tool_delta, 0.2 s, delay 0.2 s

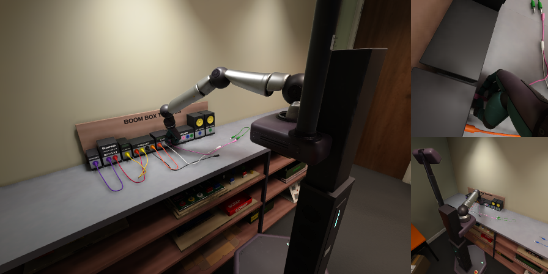R -241 483 1071, -50 86 0, 79 46 40, 0, tips 16 37 105, 19 56 109, 7 45 63, -10 43 56, -22 41 51. Base. Camera 515, -1 38 92, 100 3 0

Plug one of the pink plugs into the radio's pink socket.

R514500501500501502500t506526480i507474477m500500500r500500500l500500500 B500500500
